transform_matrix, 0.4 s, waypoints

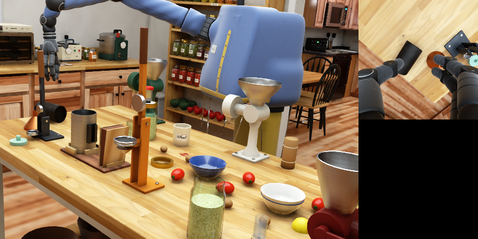R 925 -256 237, -8 12 -99, 45 89 7, 63, tips 0 -43 177, 15 42 178, -15 42 178. Base. Camera 1269 1816 591, -44 -86 -25, -90 43 8
matrix: -0.888 0.454 -0.075 0.925 0.444 0.888 0.118 -0.256 0.120 0.071 -0.990 0.237; gripper: 0.063; thumb: 0.000 -0.043 0.177; index: 0.015 0.042 0.178; middle: -0.015 0.042 0.178
base: 0.000 0.000 0.000

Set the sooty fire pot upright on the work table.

matrix: -0.805 0.586 -0.094 0.934 0.571 0.808 0.147 -0.282 0.162 0.065 -0.985 0.211; gripper: 0.078; thumb: 0.000 -0.053 0.177; index: 0.015 0.051 0.178; middle: -0.015 0.051 0.178
